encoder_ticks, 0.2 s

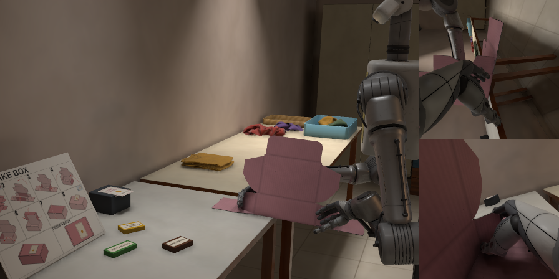R joints -1 27 -25 103 81 -21 -1, 536 -105 811, 15 87 -47, 95 0 31, 47, tips 14 20 133, 27 84 135, 6 81 135, -12 88 132. L joints -14 32 -79 117 -64 -41 5, 245 -6 811, 80 4 -60, -8 100 -5, 100, tips 9 7 134, 25 -109 136, 7 -110 135, -11 -111 132. Torso joints 801. Base. Camera -40 1653 1429, 38 -90 -19, -92 -40 2
2039,2359,1763,3222,2969,1813,2039,47,14,20,133,27,84,135,6,81,135,-12,88,132,1892,2409,1146,3380,1323,1578,2099,100,9,7,134,25,-109,136,7,-110,135,-11,-111,132,801,0,0,2048

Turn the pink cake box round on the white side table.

2036,2354,1764,3208,3007,1824,2000,44,13,20,134,25,78,135,6,81,135,-12,87,132,1887,2373,1097,3393,1355,1511,1992,89,9,-5,136,25,-103,137,7,-105,136,-11,-105,132,799,0,0,2048
